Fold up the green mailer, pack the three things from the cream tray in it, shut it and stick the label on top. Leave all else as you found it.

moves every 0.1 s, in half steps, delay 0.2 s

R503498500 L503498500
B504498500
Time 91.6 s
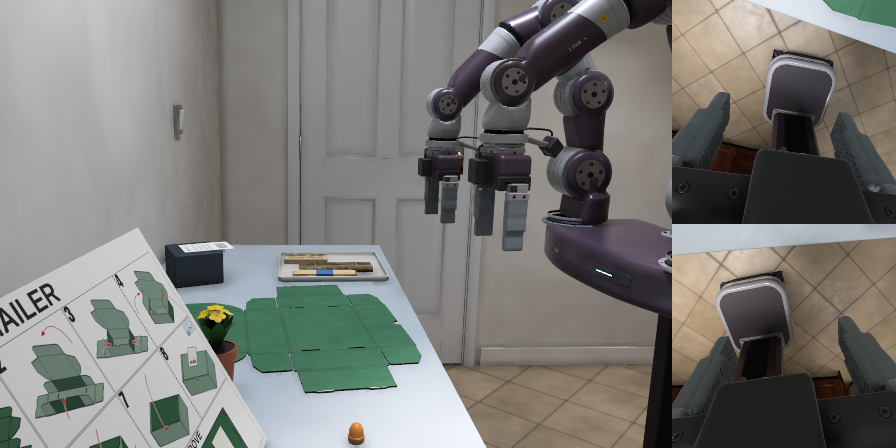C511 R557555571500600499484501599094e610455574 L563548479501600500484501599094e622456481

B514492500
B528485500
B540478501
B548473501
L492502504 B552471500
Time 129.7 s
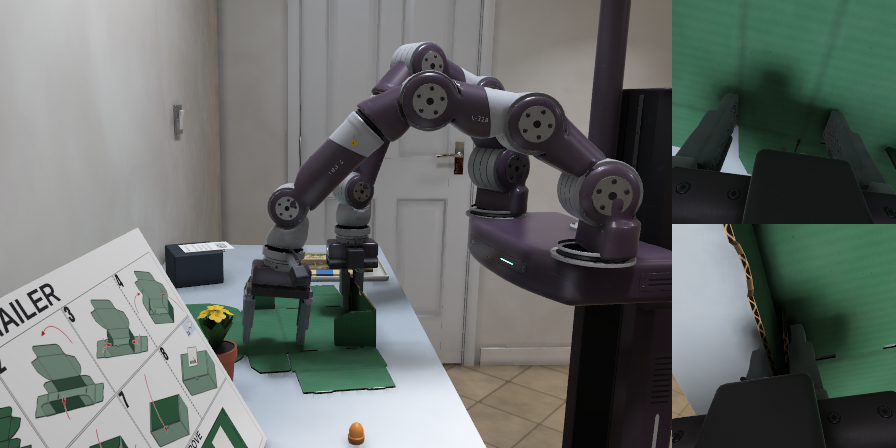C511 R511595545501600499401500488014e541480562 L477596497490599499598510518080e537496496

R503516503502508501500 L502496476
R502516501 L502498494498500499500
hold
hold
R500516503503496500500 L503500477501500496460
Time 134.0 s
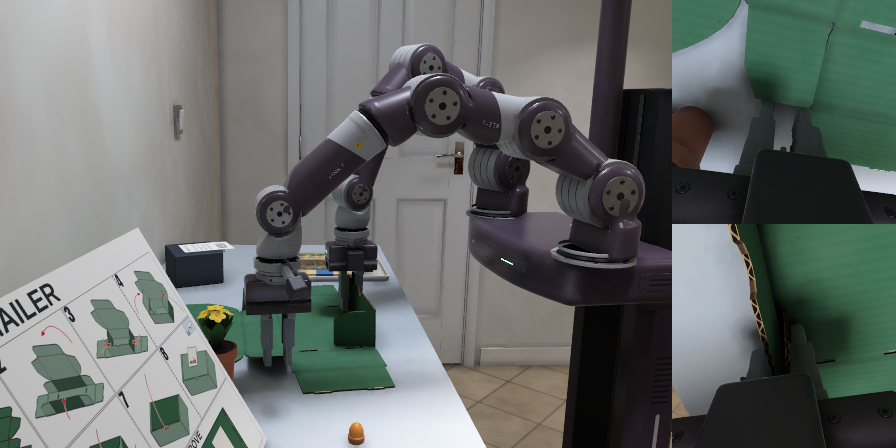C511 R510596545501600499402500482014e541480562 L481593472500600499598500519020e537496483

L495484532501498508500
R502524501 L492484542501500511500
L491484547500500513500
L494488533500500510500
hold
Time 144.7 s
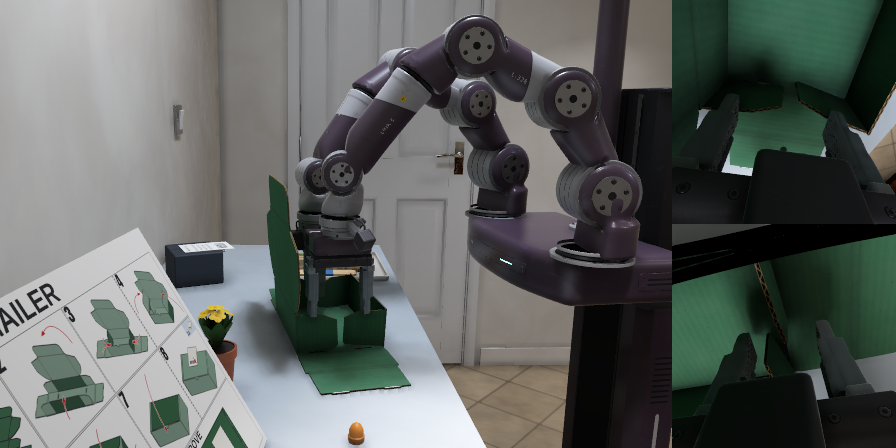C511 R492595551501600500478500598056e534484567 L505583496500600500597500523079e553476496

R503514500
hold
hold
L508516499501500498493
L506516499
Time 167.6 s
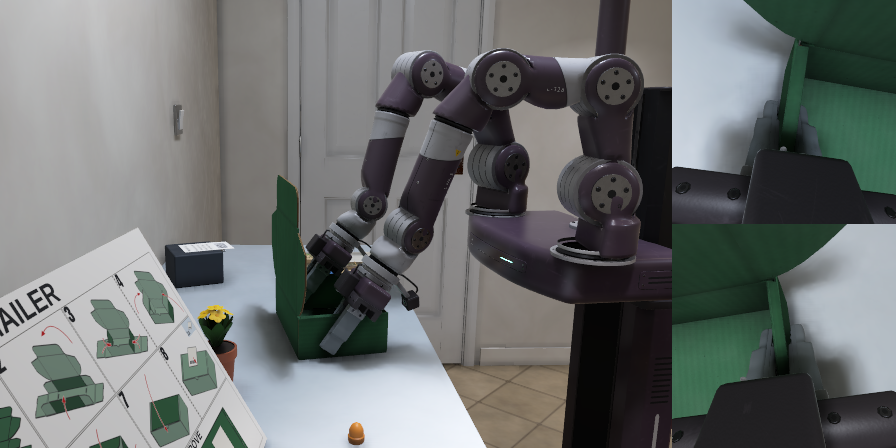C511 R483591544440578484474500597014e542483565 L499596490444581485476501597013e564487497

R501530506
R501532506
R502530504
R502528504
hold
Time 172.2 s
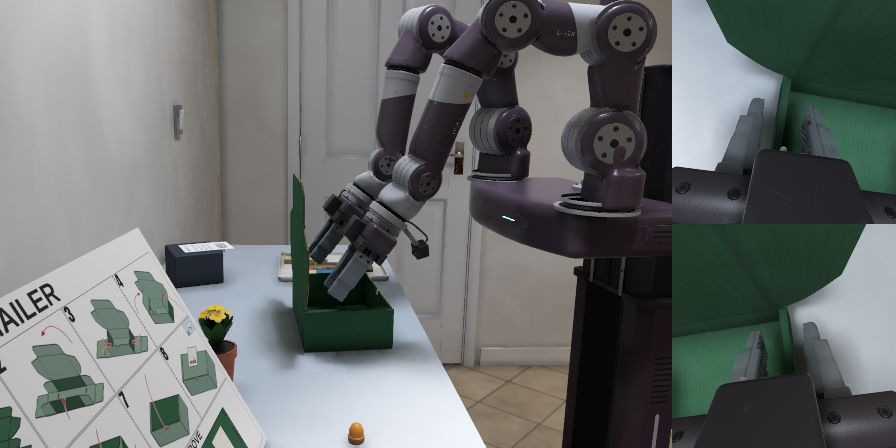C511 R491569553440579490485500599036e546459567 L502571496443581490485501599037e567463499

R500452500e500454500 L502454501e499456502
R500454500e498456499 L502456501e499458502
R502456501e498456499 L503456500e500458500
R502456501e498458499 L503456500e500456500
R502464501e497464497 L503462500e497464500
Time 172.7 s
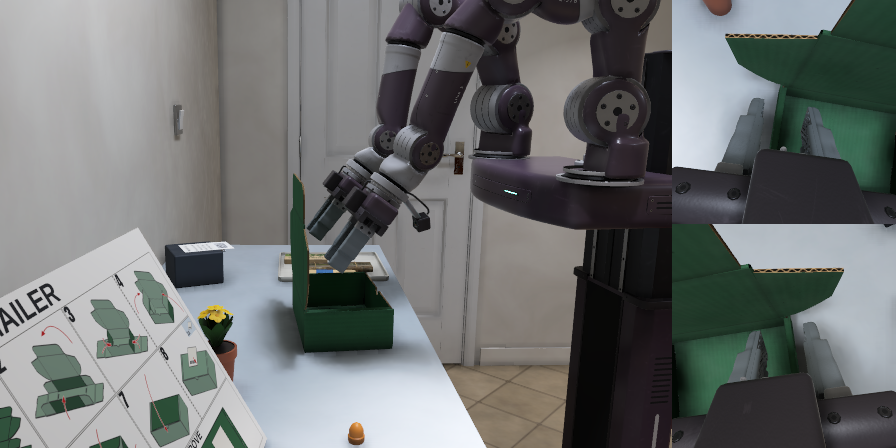C511 R491558553440579490485500599036e546447567 L502560496443581490485501599037e567452499

R503476500e493474497 L502474501e494474501
R503488500
hold
hold
hold
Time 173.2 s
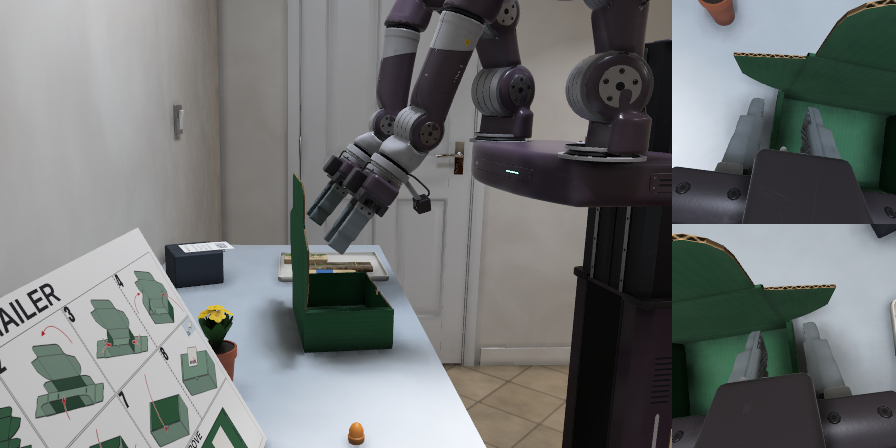C511 R491553553440579490485500599036e545442567 L502555496443582490485501599037e566446499

hold
R530506511496494476533 L530504491513500484522
R555512521492490455500 L556510481522502469500
R555506524498494455500 L557506484518500465500
R543500517506498467500 L543500494507500469500
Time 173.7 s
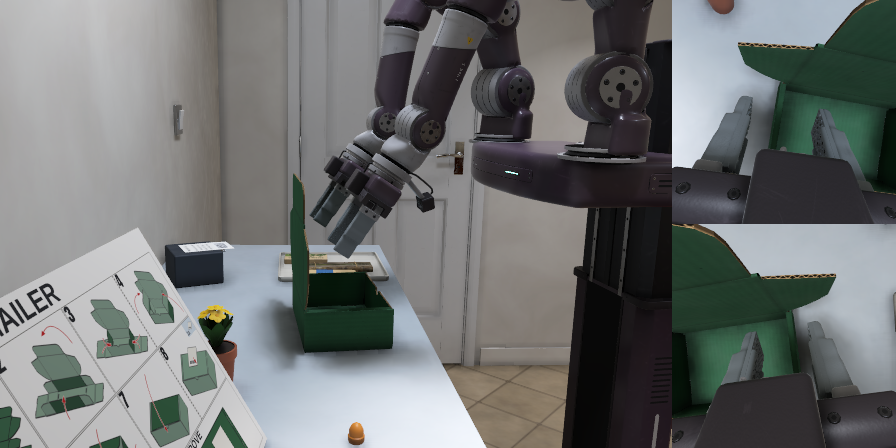C511 R498555555456589485481507598069e545440571 L508557494454589499485494599059e572446496

R529500508510500472500 L532500502501500470500
R526502506509500473500 L527502504500500472500
R525500507509502473500e503498500 L527502504499500473500
R527498509508500478500 L526500503499502476500
R525496510508500481500 L527500504499504479500
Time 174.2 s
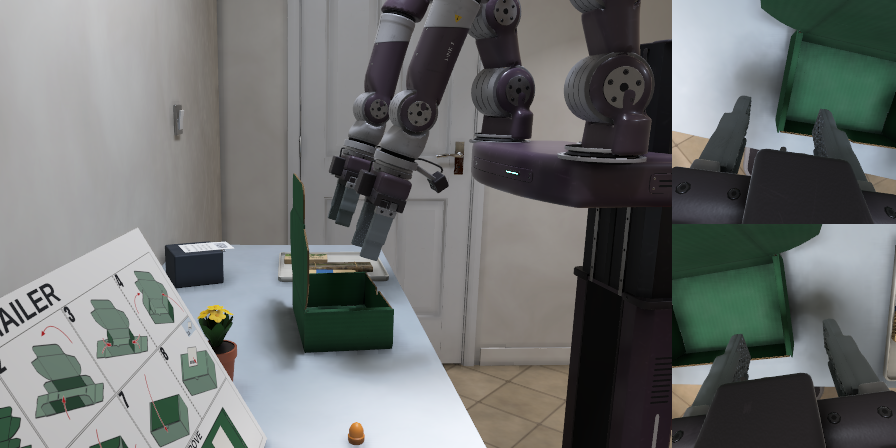C511 R505555557479597492483504598069e546437572 L516557495477597500484497599059e562438495

R525500510507500482500 L525500504499506482500
R522502510508500483500 L522502502499506482500
R520502513508502483500 L520500501499506482500
R521510540506502487500 L517502495498526486500
R524520576501504493500 L510504490498550493500
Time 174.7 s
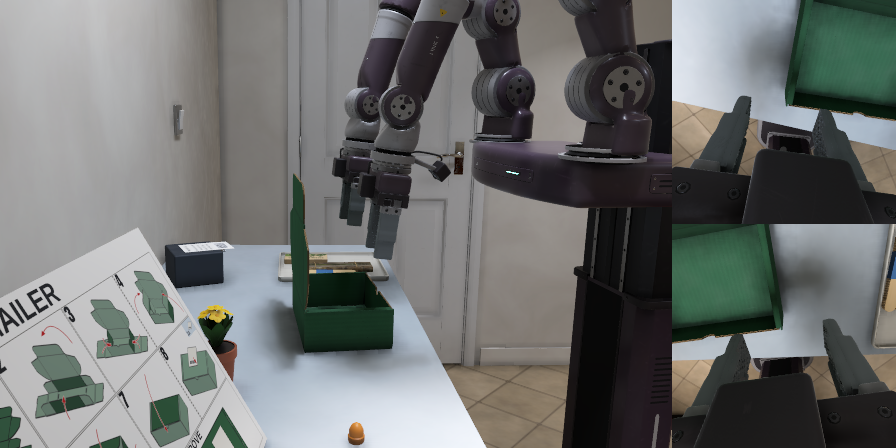C511 R511556560493600498483501599069e545437572 L521557495492600500488499599059e559438496

R526526598500504497500 L508506486497566497500
R527526604501504498500 L508506486497570497500
R527528604504504498500 L507506485497570497500
R525528603504504498500 L505508484497570497500
R527528601503504497500 L507508482497570500500
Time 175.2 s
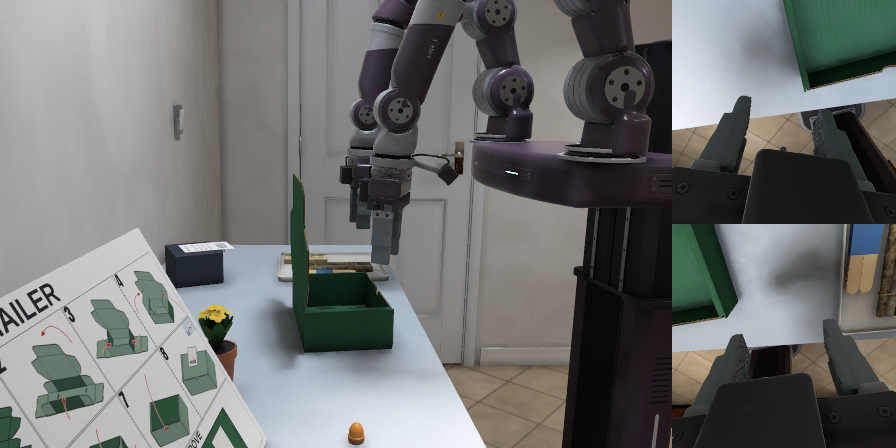C511 R516562583497600498486501599069e541440585 L523559492497600501542500591059e557440493

R525528603501504498500 L507506482497570500500
R525528603503506500500 L507506482497570497500
R527528604 L508506483497570497500
R527528604504504498500 L507508482497570497500
R527528601503504497500 L507508482496568499500
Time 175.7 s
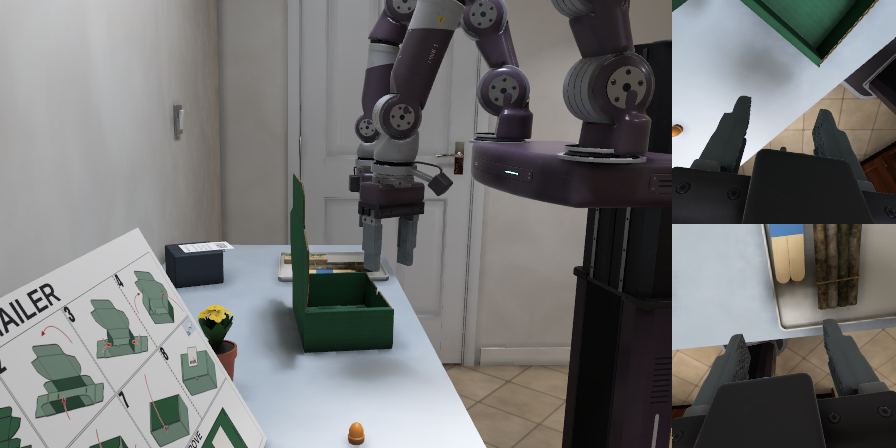C511 R522570608499600499490501600069e540446604 L524561488499600501587500548059e556441490

R519518569 L504504488497546500500
R509506533503502500500 L504500495500520500500
hold
hold
hold
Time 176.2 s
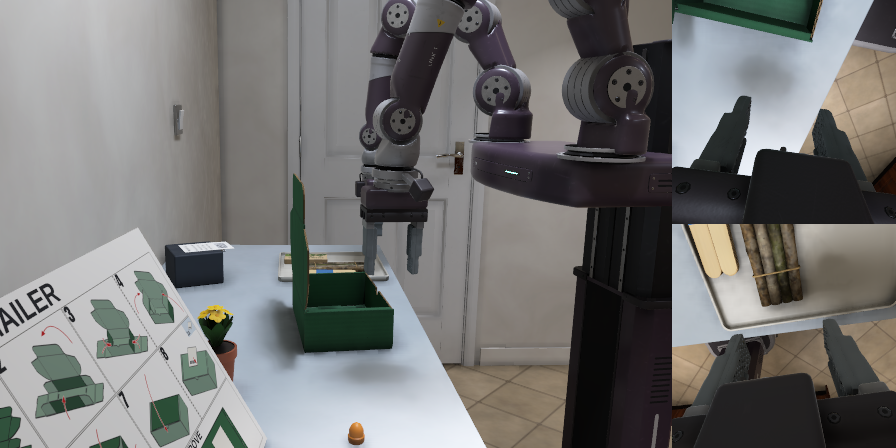C511 R526574623500600500492500600069e540450615 L525562485500600500599500516059e556442489

hold
hold
L503498500
hold
hold
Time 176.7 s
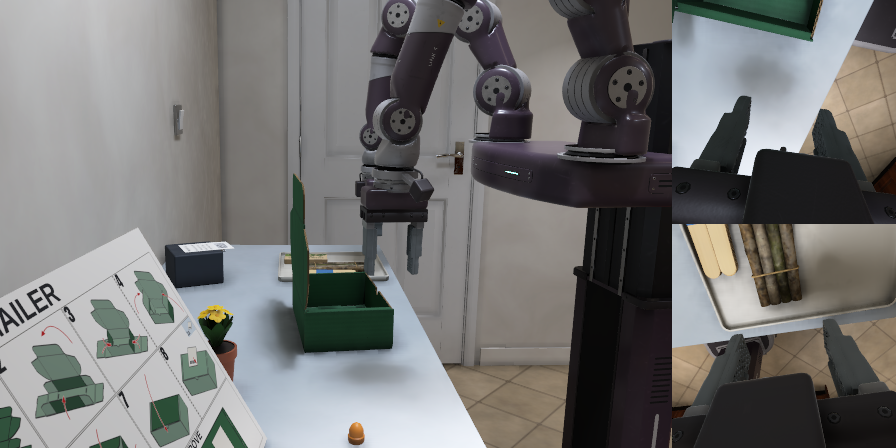C511 R526574623500600500492500600069e540450615 L525562485500600500599500517059e556442489

R463516496500500500494
R423534494500498500500
R404544492
R408544493500498503500
R440546495
R471550497
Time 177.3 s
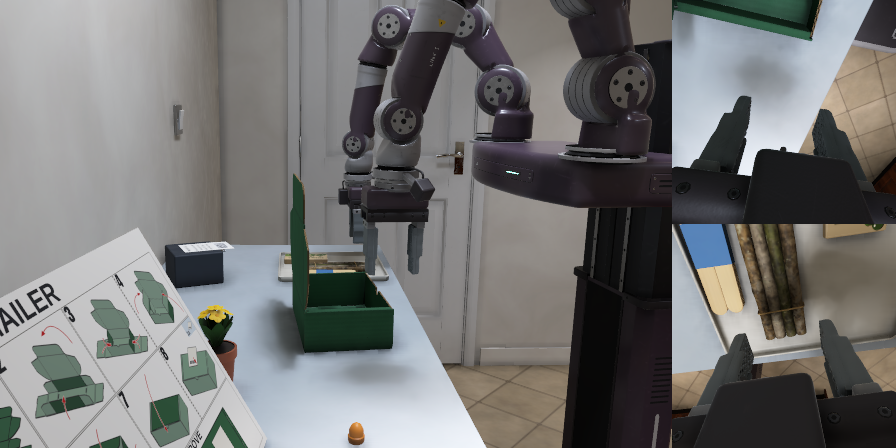C511 R511581622501600500491500600063e531460613 L525562485500600500599500517059e556442489

R491548498
R500542497
R501536498 L501498498
R503532500
R503520500
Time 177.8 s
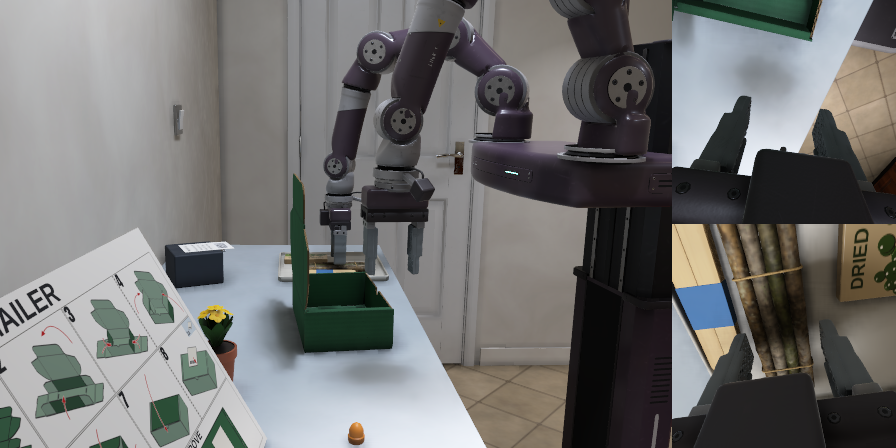C511 R504593621500600500491500600063e526472613 L525562485500600500599500517059e556442489

hold
hold
hold
R503498497500500500487
R502498494
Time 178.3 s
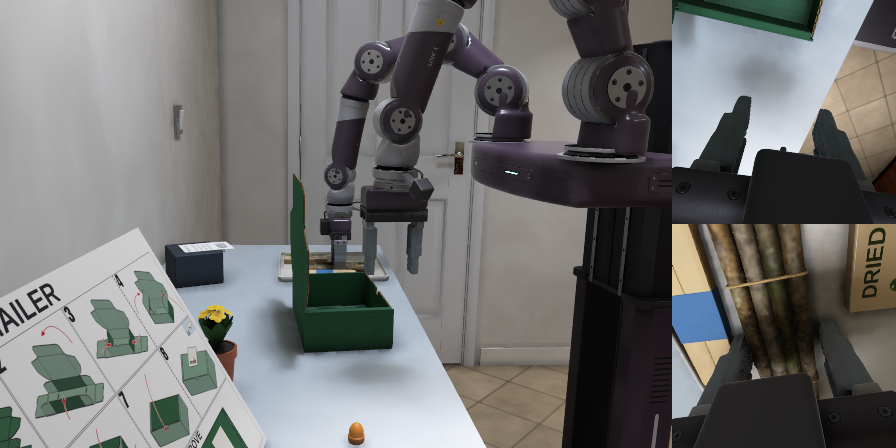C511 R504597622500600500491500600063e525474613 L525562485500600500599500517059e556442489

R502498494
hold
hold
hold
hold
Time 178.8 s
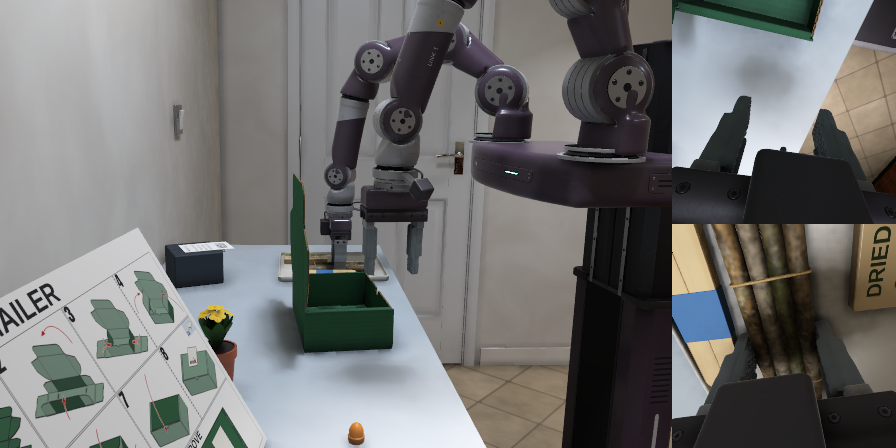C511 R504597621500600500491500600055e525474613 L525562485500600500599500517059e556442489

hold
R503468500
R501440498500496500500
R497424485500476500500
R494424469498450499500
R490424456500426497500
R487428446501410498500
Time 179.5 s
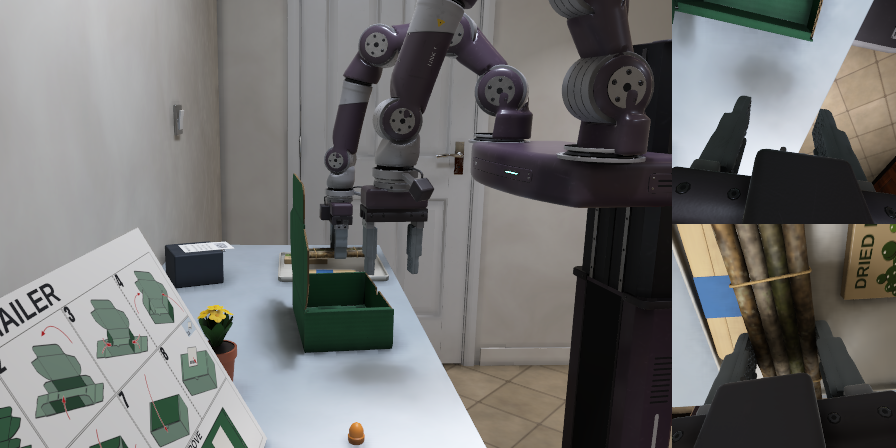C511 R503582617500600500468500595055e528462610 L525562485500600500599500517059e556442489

R486450440500402500500
R486474440498400499500
R486488440498400499500
R487490443498404499500
R488490442500404500500
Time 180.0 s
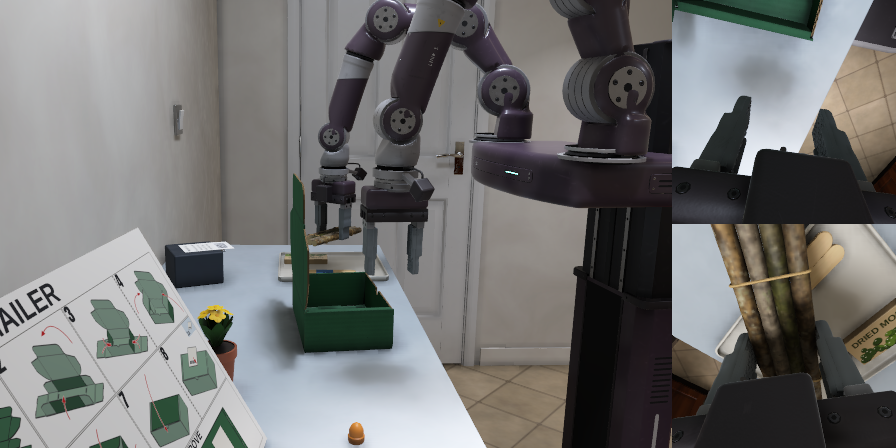C511 R500573602500600500407500536055e529454599 L525562485500600500599500517059e556442489

R489492437500410500500
R499494422499442502500
R507498405497478500500
R513498395
R515500392
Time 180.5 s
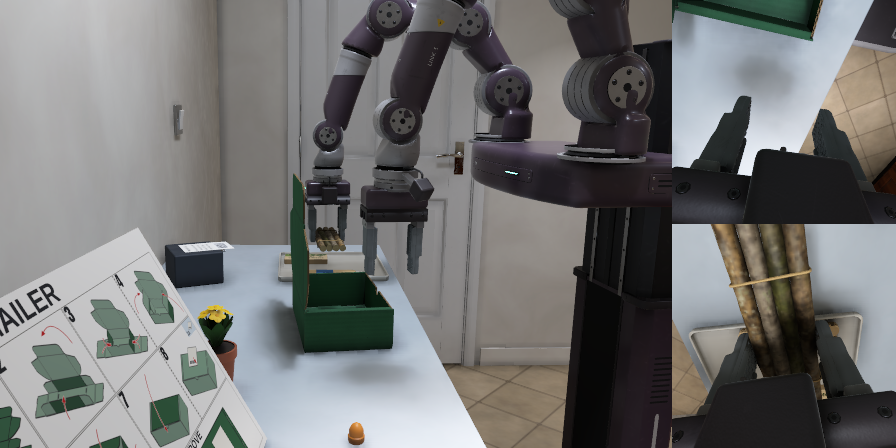C511 R498572582500600500401500484055e529453586 L525562485500600500599500517059e556442489

R514500393
R514500393
R513500395
R513500395
R513500395
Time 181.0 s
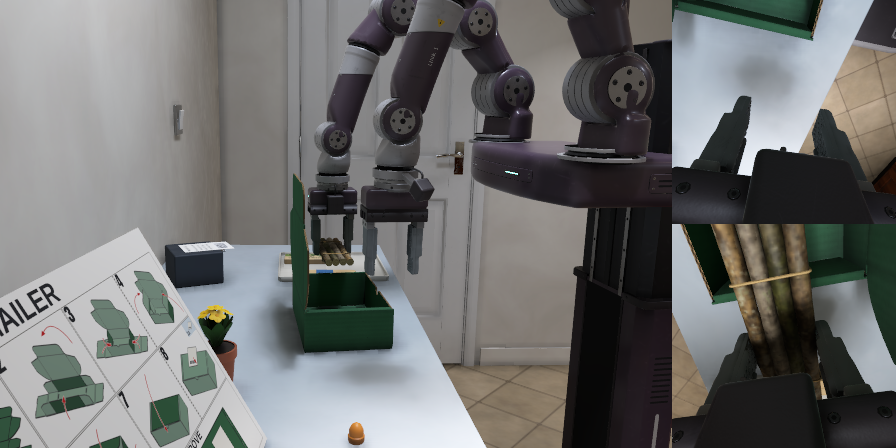C511 R501572555501600501401501484055e531454568 L525562485500600500599500517059e556442489

R514500393
R511500394
R512500402
R509500438
R503498477
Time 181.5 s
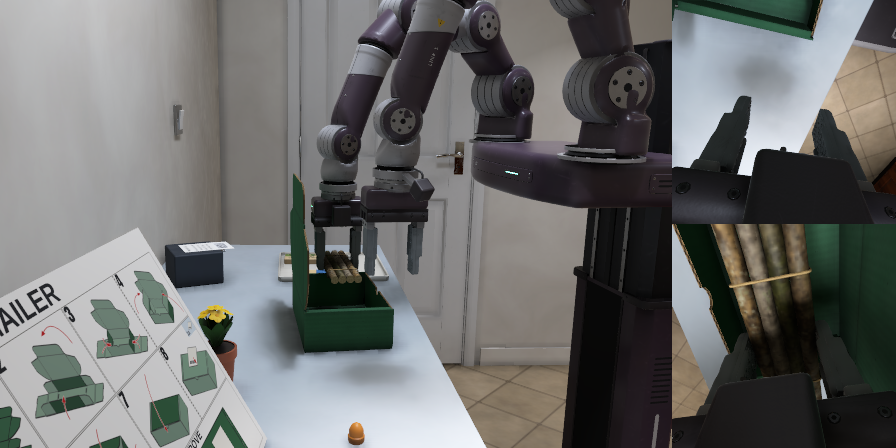C511 R504573528501600501401501484055e535458551 L525562485500600500599500517059e556442489

hold
hold
hold
hold
R499532502500502503500
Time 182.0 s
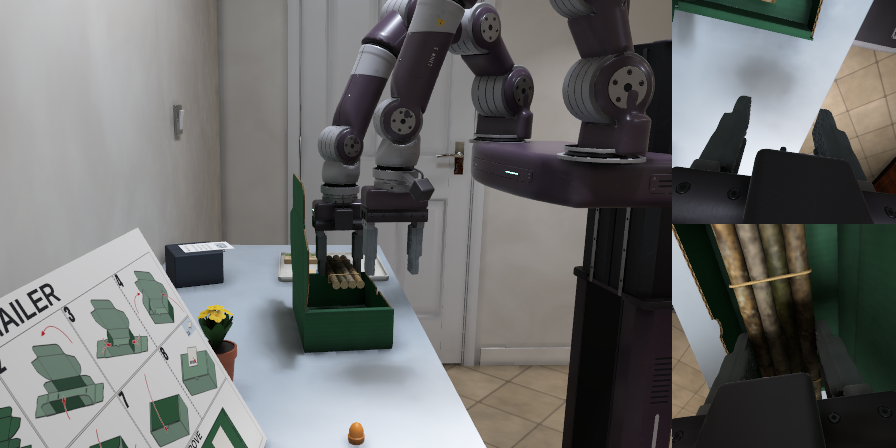C511 R504573527501600500401501485055e536459550 L525562485500600500599500517059e556442489

R496568502
R499584502
R500578503
R503568503
R503554503
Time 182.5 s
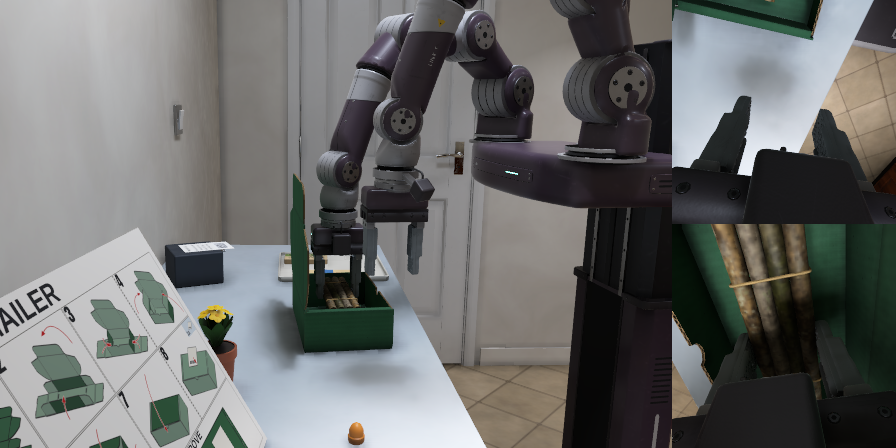C511 R503588527500600500401500486055e532471548 L525562485500600500599500517059e556442489

R503538503
R502524501
hold
R502502501
hold
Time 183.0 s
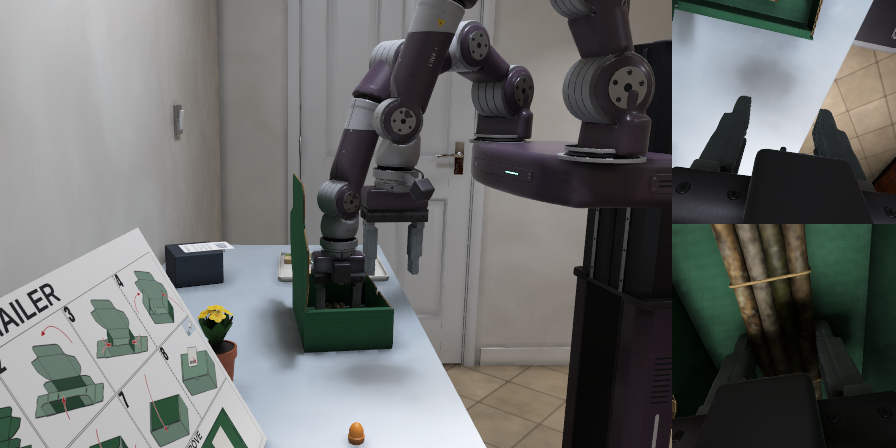C511 R503597527500600500401500486055e531480547 L525562485500600500599500517059e556442489

hold
R502500501500500500515
R502494501
R502472501
R502444501
R503416503
R505404507
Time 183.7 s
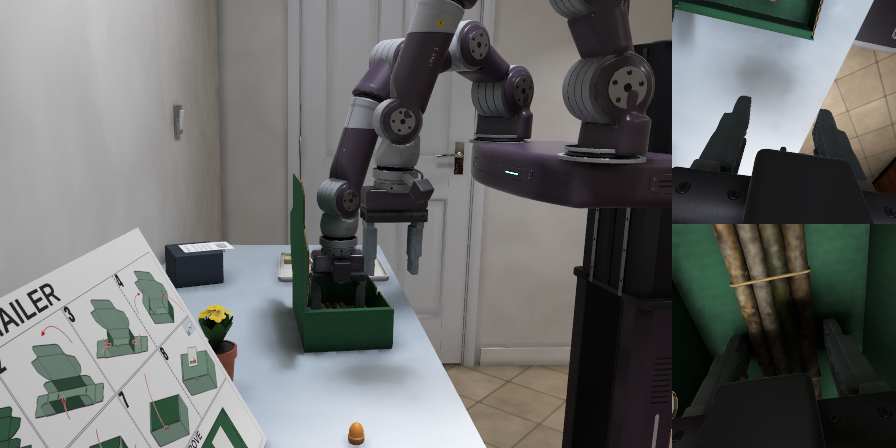C511 R503592527500600500401500486070e532475547 L525562485500600500599500517059e556442489

R503416525
R499440553
R495466583
R491484601
R492494609
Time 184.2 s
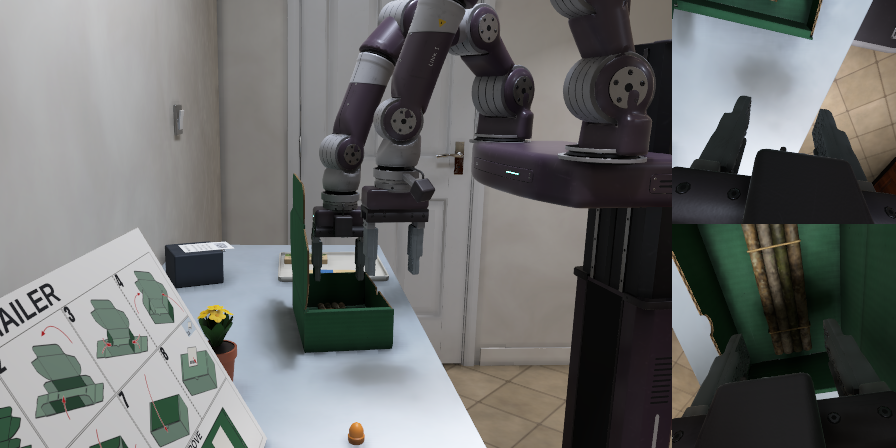C511 R503574534499600499401499486070e534458555 L525562485500600500599500517059e556442489

R492496609
R493496610
R493494610
R492494612
R491496611
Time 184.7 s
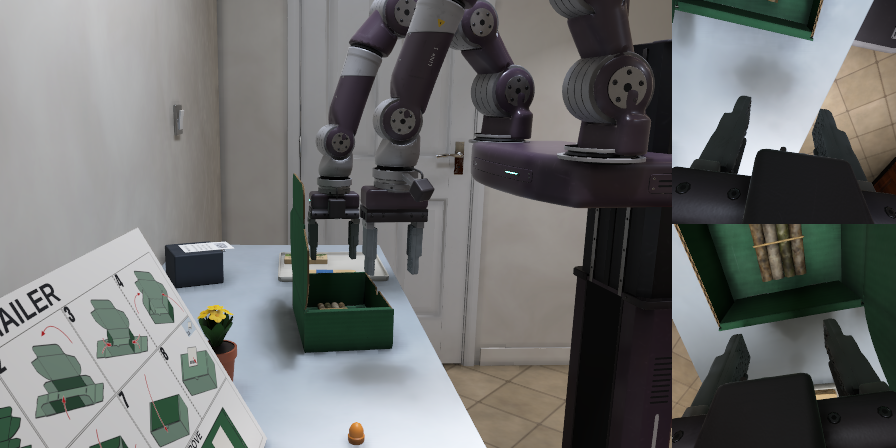C511 R501573562500600499401500486070e530454573 L525562485500600500599500517059e556442489

R492496609503502500500
R494496606503506500500
R505496589502528501500
R517500568502554501500
R531502548503578500500
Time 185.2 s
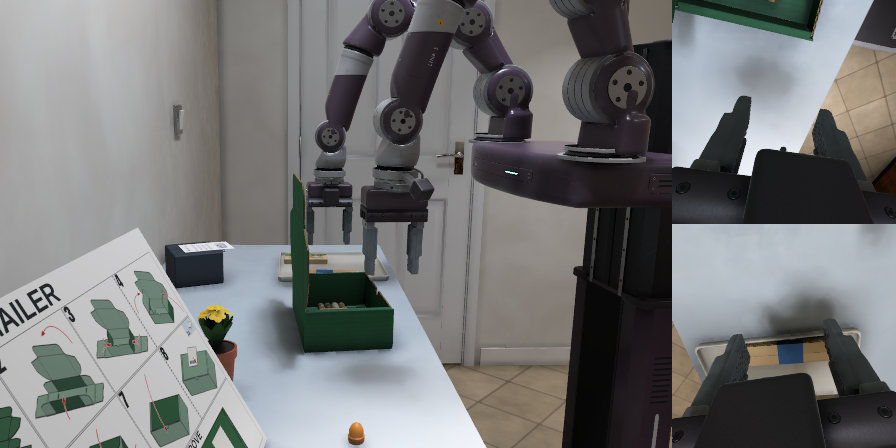C511 R499572591499600499400499494070e529453591 L525562485500600500599500517059e556442489

R538502536501592498500
R541502528500598500500
R540504527500598500500
R539504529500600500500
R540504530500600500500
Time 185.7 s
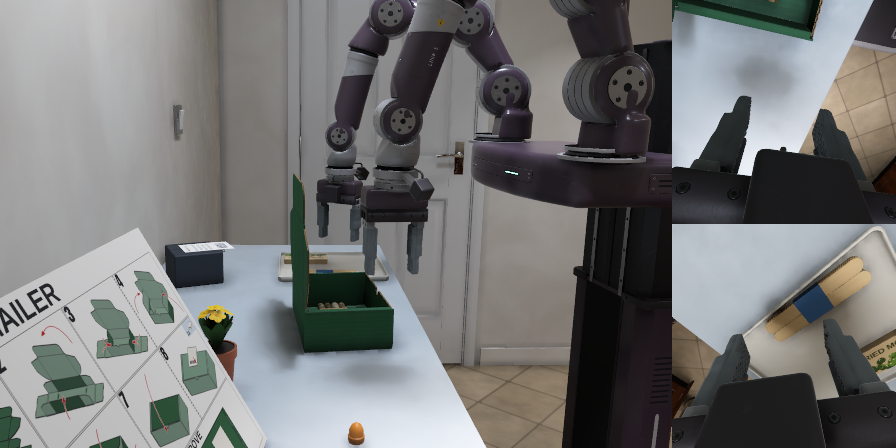C511 R506573600499600500420499560070e532451597 L525562485500600500599500517059e556442489

R541504528500598500500
R538504526498592499500
R525500517498560499500
hold
R503498500
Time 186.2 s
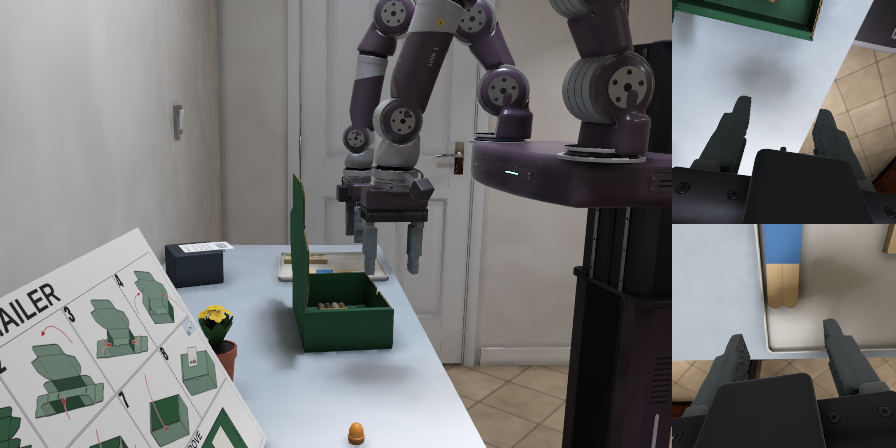C511 R516574607499600499496501600070e535451603 L525562485500600500599500517059e556442489

hold
hold
hold
R465518495502500501479
R428536494
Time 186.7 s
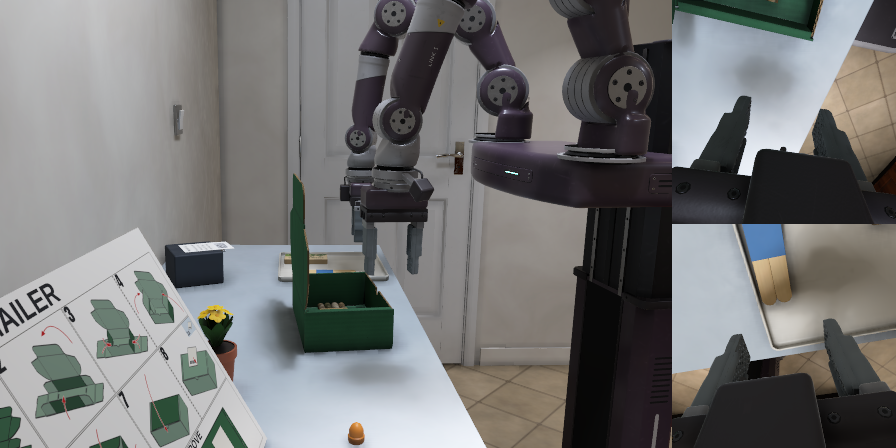C511 R516574607500600500497500600070e535451603 L525562485500600500599500517059e556442489

R408544493501500498500
R413544494
R445548495
R483550496
R501546498
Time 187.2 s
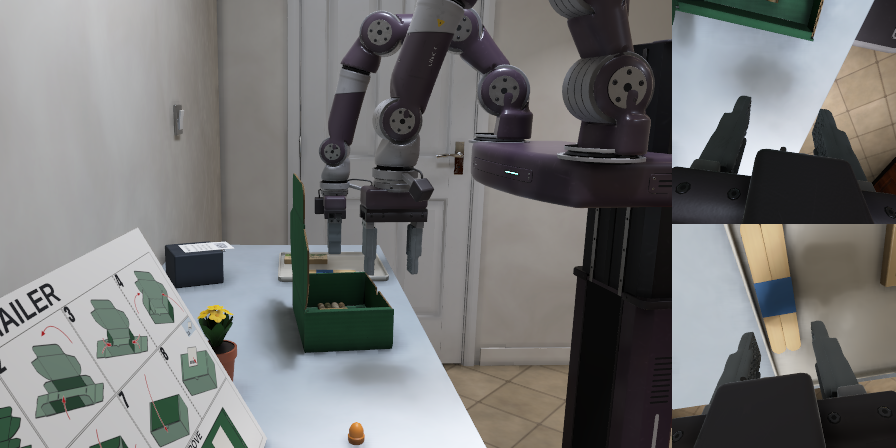C511 R498584606501600500497500600049e524465601 L525562485500600500599500517059e556442489

R503538500
R503524500
R502512501
R502504507
R501500511
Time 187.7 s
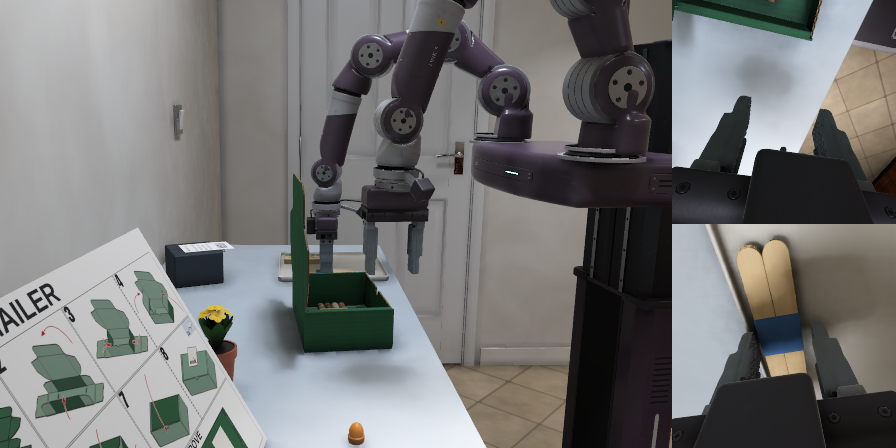C511 R497594606500600500497500600049e522473601 L525562485500600500599500517059e556442489

R501496511
R501498508
R503508503
R503516497
R503512497
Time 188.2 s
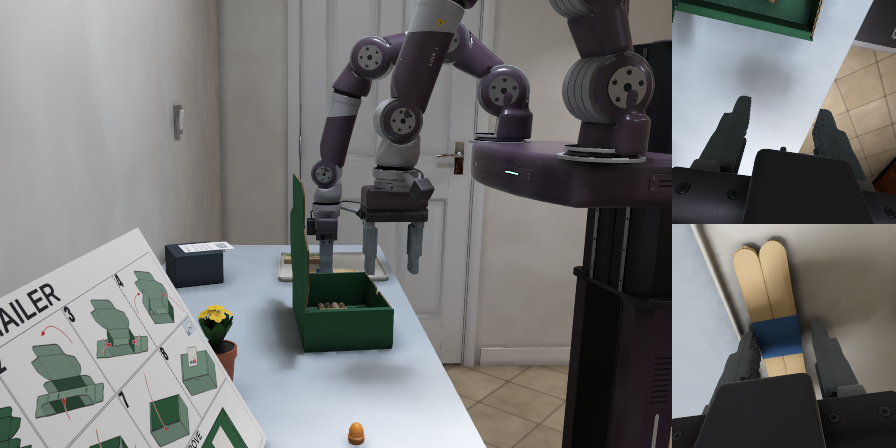C511 R497595608500600500497500600049e522474603 L525562485500600500599500517059e556442489

R501504498
hold
hold
R503498500500500500485
hold
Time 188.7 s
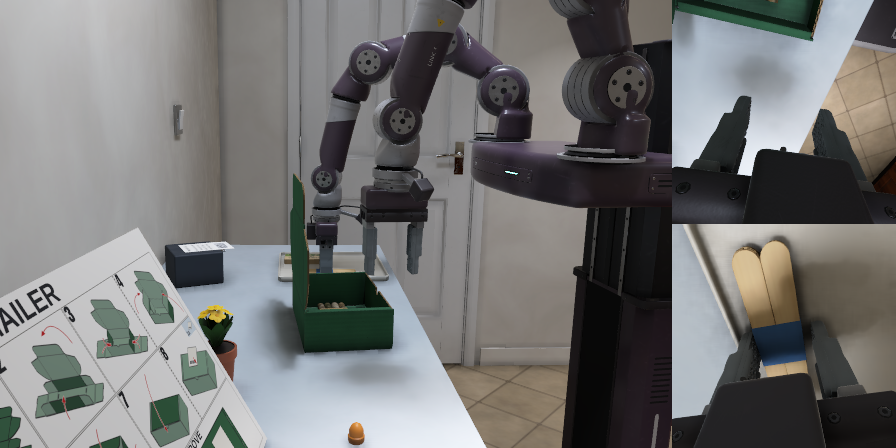C511 R497597608500600500497500600049e521475603 L525562485500600500599500517059e556442489

hold
hold
hold
R503470500
R501440498499496502500
R501424493499476502500
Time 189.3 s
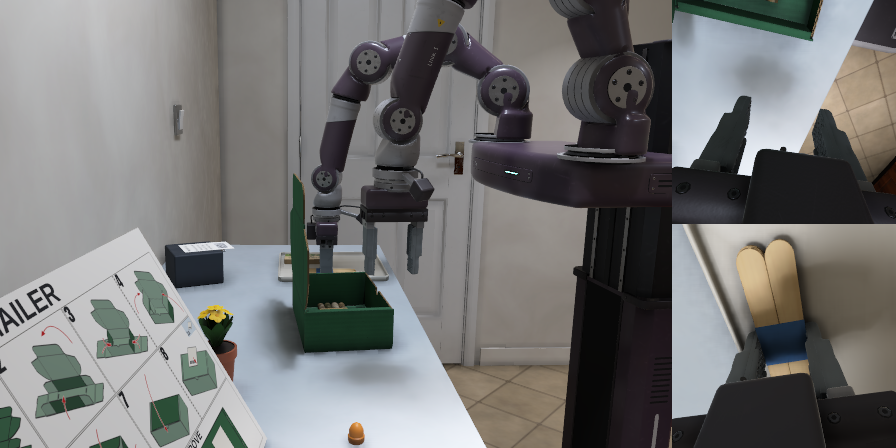C511 R497595608500600500497500600038e522474603 L525562485500600500599500517059e556442489

R503424484500448500500
R502424476501424498500
R501428470501408498500
R502450468501402498500
R504474470501400498500
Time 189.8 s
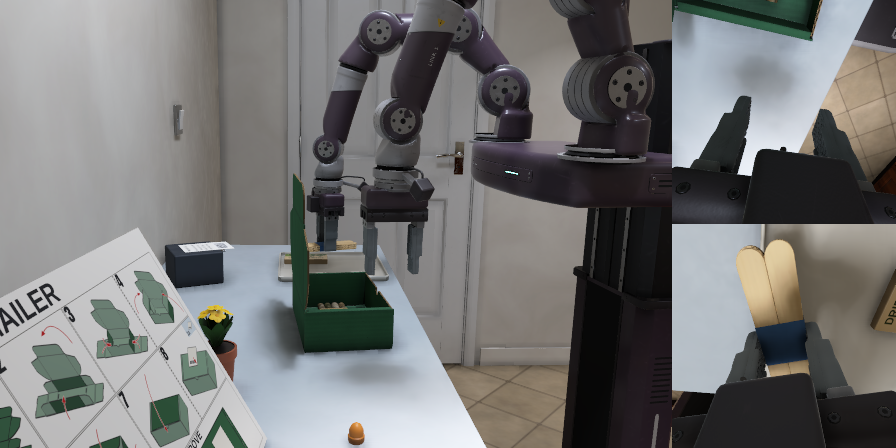C511 R497576604499600500450499586038e527457599 L525562485500600500599500517059e556442489

R503488471498400499500
R501490470498402499500
R502490468500402500500
R503490464500406500500
R508494439500438500500
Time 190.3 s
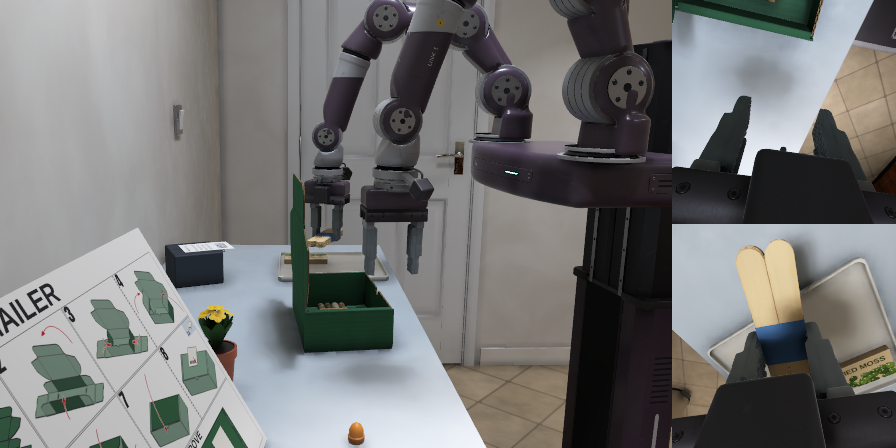C511 R497572595500600500400500506038e528453593 L525562485500600500599500517059e556442489

R511498414499472502500
R513500398
R512500392
R512500392
R512500392
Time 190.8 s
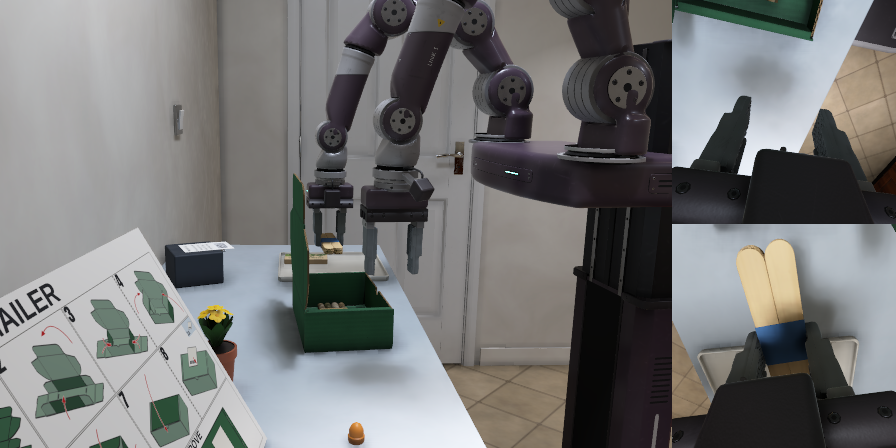C511 R499572574499600500401499485038e530453579 L525562485500600500599500517059e556442489

R512500392
R512500392
R512500392
R512500392
R512500392
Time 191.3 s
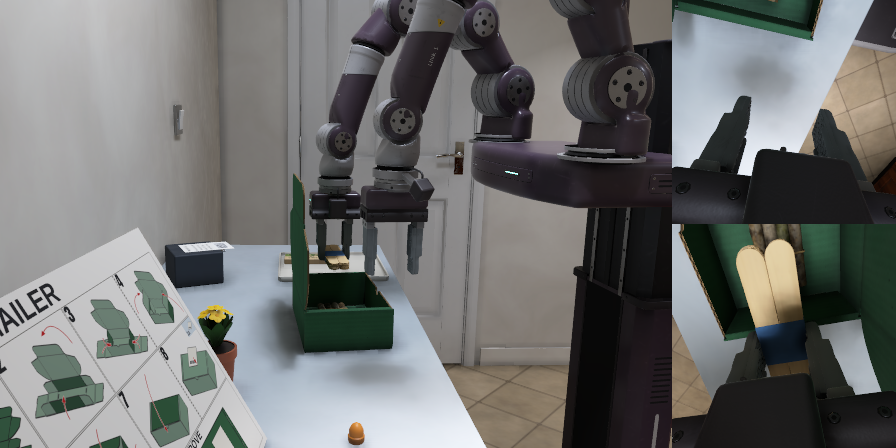C511 R502573547499600500401500485038e533455561 L525562485500600500599500517059e556442489

R512500399
R507500437
R504498475
hold
hold
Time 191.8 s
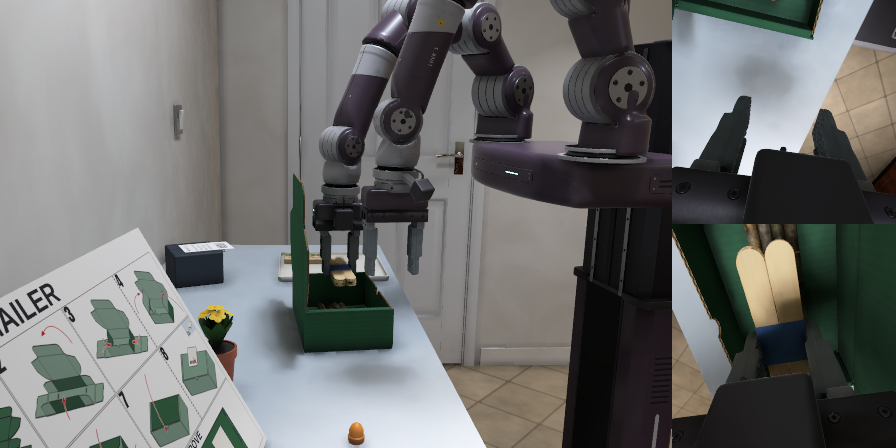C511 R504573527500600500401500485038e536459550 L525562485500600500599500517059e556442489

R500498503
hold
hold
R499498502
hold
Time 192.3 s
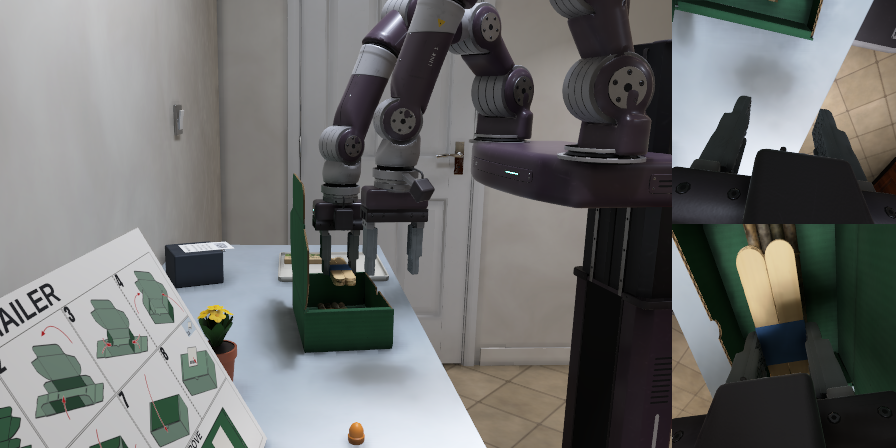C511 R504573527500600499401500486038e536459550 L525562485500600500599500517059e556442489

hold
hold
R502540501
R502578501
R503590503502500501500
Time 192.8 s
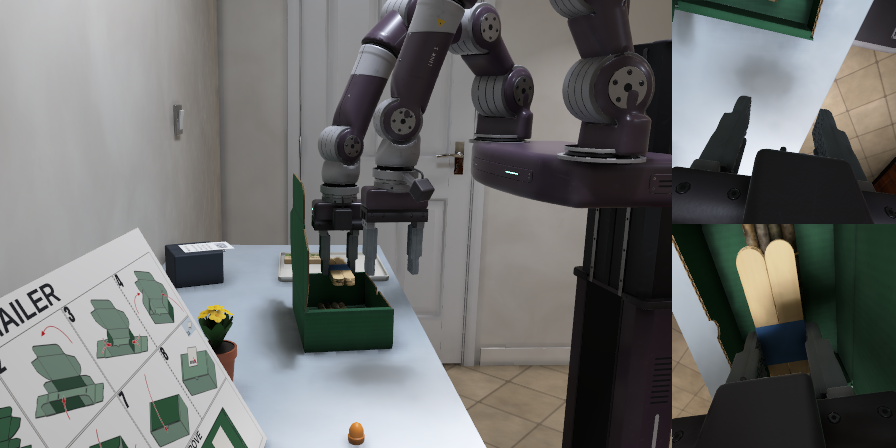C511 R504575527500600500401500486038e535461550 L525562485500600500599500517059e556442489

R500576503
R503554503
R503532503
R503514503
hold
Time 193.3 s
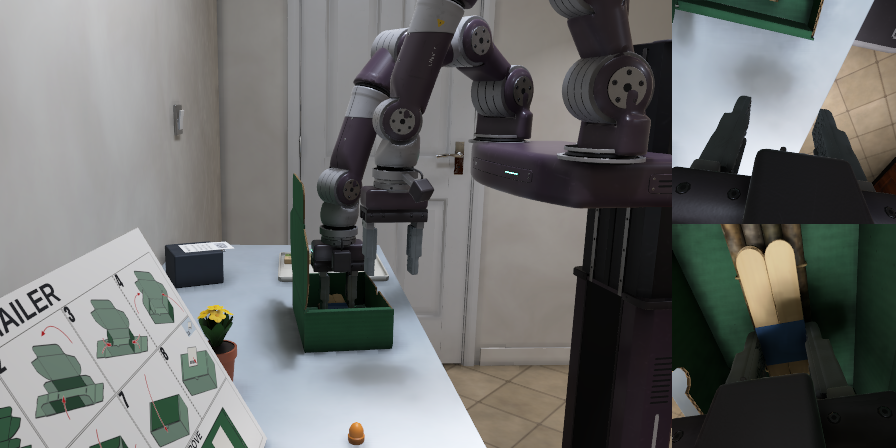C511 R503593527499600500401499486038e532476547 L525562485500600500599500517059e556442489

hold
R502500501500500500534
R502494501
R502468501
R502436501
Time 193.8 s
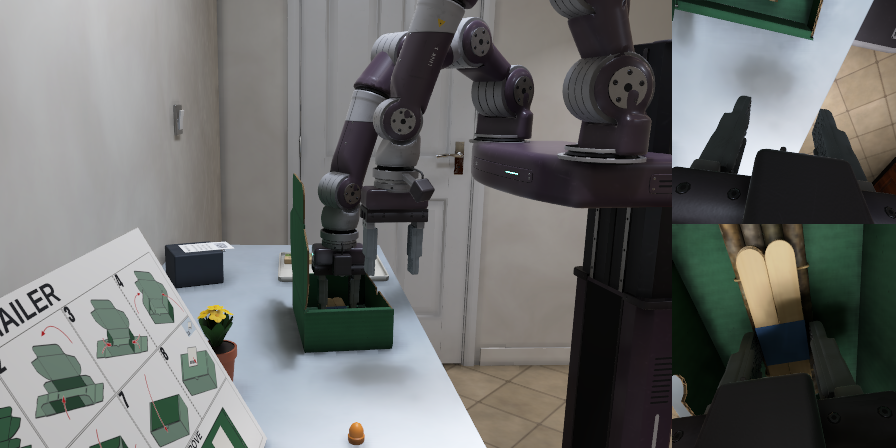C511 R503593527499600500401499486073e532476547 L525562485500600500599500517059e556442489

R505412504
R506406515
R500432551
R493470592
R489492612
